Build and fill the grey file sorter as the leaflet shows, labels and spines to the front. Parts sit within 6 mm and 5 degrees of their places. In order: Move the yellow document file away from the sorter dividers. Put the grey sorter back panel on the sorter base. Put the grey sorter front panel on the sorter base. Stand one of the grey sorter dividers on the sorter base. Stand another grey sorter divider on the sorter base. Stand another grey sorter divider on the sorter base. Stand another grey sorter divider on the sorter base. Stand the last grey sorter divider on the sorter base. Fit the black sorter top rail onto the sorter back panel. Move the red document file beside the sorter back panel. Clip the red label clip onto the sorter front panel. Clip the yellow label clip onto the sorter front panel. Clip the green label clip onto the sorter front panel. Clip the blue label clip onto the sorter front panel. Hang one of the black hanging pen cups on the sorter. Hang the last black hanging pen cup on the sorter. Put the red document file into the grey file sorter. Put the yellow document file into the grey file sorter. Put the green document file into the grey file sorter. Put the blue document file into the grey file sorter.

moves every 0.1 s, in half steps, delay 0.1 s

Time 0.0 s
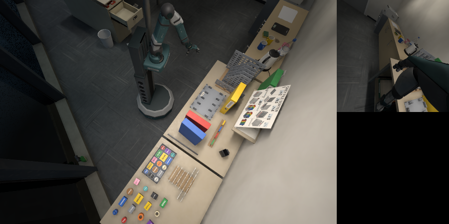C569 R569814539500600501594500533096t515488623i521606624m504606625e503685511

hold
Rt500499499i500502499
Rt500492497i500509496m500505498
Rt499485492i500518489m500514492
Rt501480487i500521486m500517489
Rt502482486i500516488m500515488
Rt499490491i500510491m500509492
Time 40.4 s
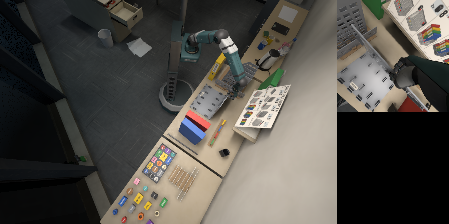C569 R636798413448580530569560460000t520561615i523573601m504575606e597701473

R498502498
R498502500
hold
hold
hold
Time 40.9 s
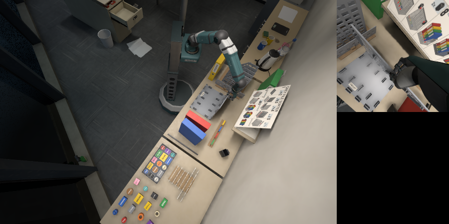C569 R635800412448580530569559459000t520561615i523573601m504575606e597701472

hold
R504498503
R505498507
R504498509498498500500
R504498509
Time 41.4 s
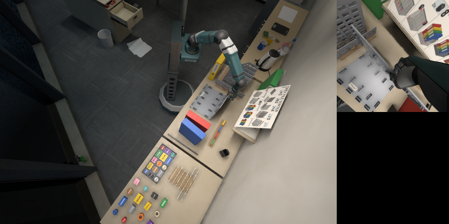C569 R636800413448580530569559459000t520561615i523573601m504575606e597701473

R505498507500498500500
R505498505
R504498503
R502498502
hold
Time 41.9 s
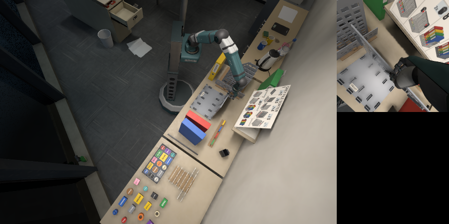C569 R637800414448580529570559460000t520561615i523573601m504575606e598701474

hold
hold
R500500500500498500500
R500504500
R500510500
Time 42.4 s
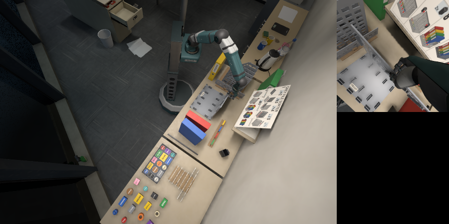C569 R637800415448580529570559461000t520561615i523573601m504575606e598701474

R500512498
R498510498
R497506495
R494502491500502500500
R492500488500504500500
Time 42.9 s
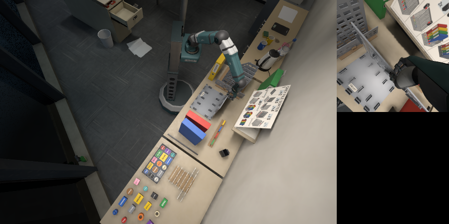C569 R636803414448580529570560461000t520561615i523573601m504575607e598702473

R490498488
R490498488500502500500
R492500488500502500500
R496502491500502500500
hold
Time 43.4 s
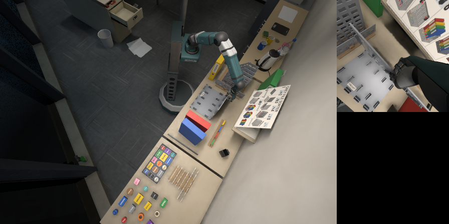C569 R634803411448580530569560459000t520561615i523573601m504575606e598703471

hold
hold
R503504505
R506512509500498500500
R510514514
R510512514500496500500
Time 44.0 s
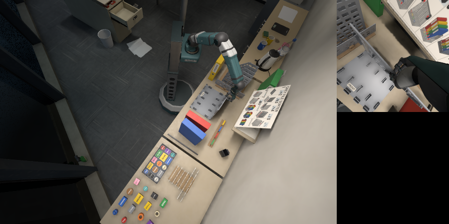C569 R635805411448580530569560460000t521561615i523573601m504575606e598704470

R506508509
hold
hold
Rt497490506i500499500
Ri500499500
R500500502t497490505i500501500
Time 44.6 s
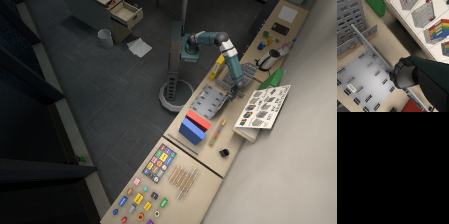C569 R636806413448580529570560460000t520560615i523573600m504575606e599704471

R500500502t497489505i500501500
Rt498490504m500501500
Rt498493503
Rt499497501
hold
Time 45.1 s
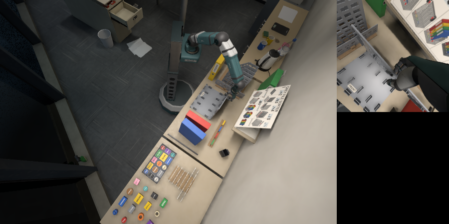C569 R636806413448580529570560461016t516544623i523573600m504575606e599704471

hold
hold
hold
hold
R505498495
R511490494
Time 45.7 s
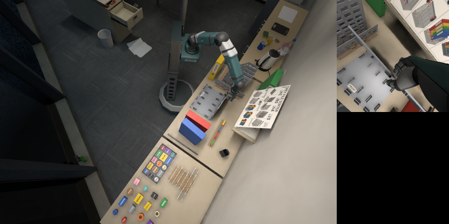C569 R636806413448580529570560461016t516543623i523573600m504575606e599704471

R509466496
R506438499
R515428509496512497500
R526438523494526497500
R542464548497540495500
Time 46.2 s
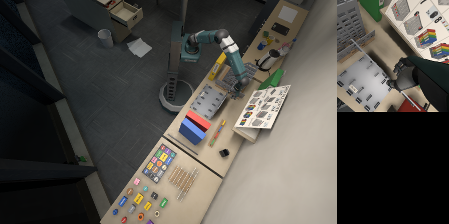C569 R640794414451581531568558455016t516543623i523573600m504575606e598701474

R552490573497550493500
R549502586497554493500
R544504593501550494500
R542502595503548496500
R540500595503546496500
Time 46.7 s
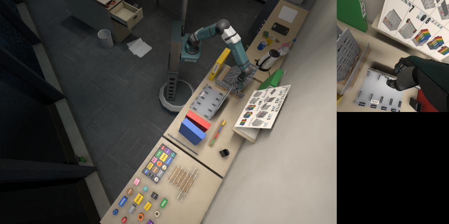C569 R653792435472584547545555429016t516543623i523573600m504575606e598692486

R537496596504548499500
R535494596506550499500
R540490595506552501500
R542488591506558501500
R547502576506568503500
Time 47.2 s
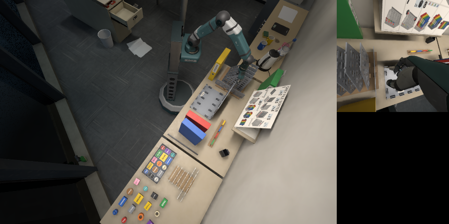C569 R664790461498582558509558419016t516543623i523573600m504575606e598686498

R546526557505572505500
R540558528504560503500
R528584505502544502500
R516592493502528502500
R512590492500518500500
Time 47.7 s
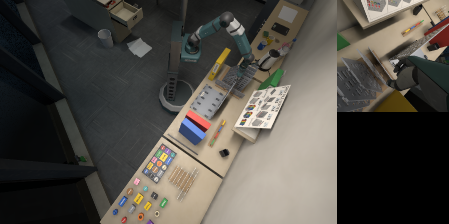C569 R675801470524580555469560426016t516543623i523573600m504575606e606689501

R507582493500510498500
R503578494500506500500
R501574496500506500500
R503574496
R502574498498502498500
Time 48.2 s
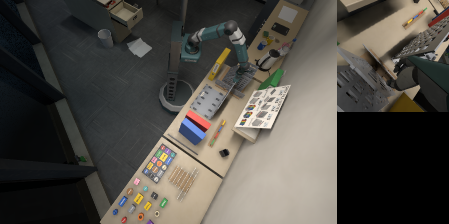C569 R677825468529580553461560431016t516543623i523573600m504575606e616700494

R500572498
R500560498500502500500
R500542498
R500522500
hold
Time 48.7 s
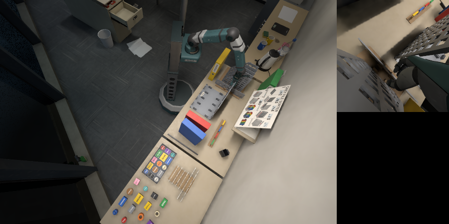C569 R677840468530580552460560431016t516543623i523573600m504575606e623710490

hold
hold
R498510502
R495520503
R498528502
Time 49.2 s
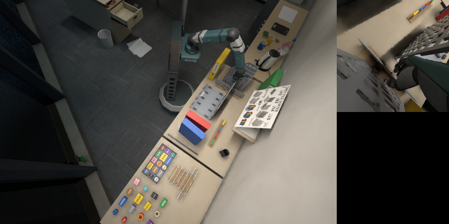C569 R677842468530580552460560431016t516543623i523573600m504575606e624711490

R500530500
R500532500
R498532502
R500528502
R502524502
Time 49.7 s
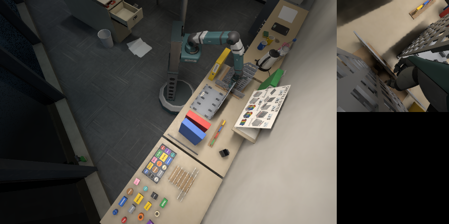C569 R676850469530580552460560431016t516543623i523573600m504575606e627717488

R502518502
R502510502
hold
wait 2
Rt502511495
hold
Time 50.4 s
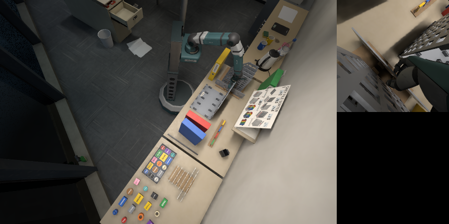C569 R677853469530580552460560431016t516543623i523573600m504575606e629719487

Rt502511495
Rt502510494
Rt502510494
Rt502510494
Rt502508494
